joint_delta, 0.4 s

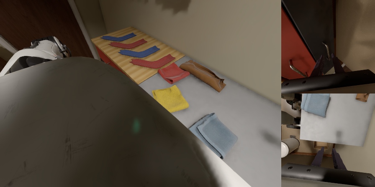R joints 107 59 -88 108 98 -98 -40, 452 -284 882, 14 0 -99, 99 -1 14, 34. L joints 27 80 -117 103 -42 -78 53, 250 587 539, 70 54 -47, -56 1 -83, 32. Torso joints 190. Base. Head 50 55. Camera 116 55 1148, 37 44 -82, 77 -64 0

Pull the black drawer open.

L514463523405524568516493 B500500500 E500500
